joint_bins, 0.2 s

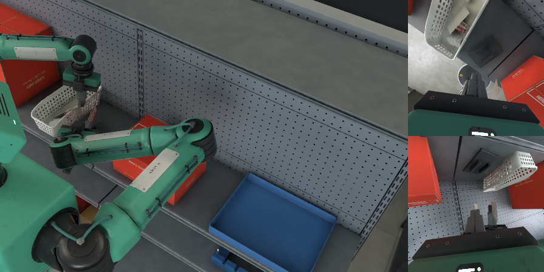R joints 97 6 -104 129 19 -91 -73, 466 126 186, 83 42 -37, -44 90 1, 0. L joints 98 45 -89 106 101 -102 88, 536 219 185, -12 7 -99, 43 -90 -11, 0. Torso joints 657. Base. Camera -235 -654 1182, 63 32 -71, 53 -84 9

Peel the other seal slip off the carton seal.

127 129 130 129 130 128 129 0 130 136 132 129 129 125 112 0 128 128 128 128
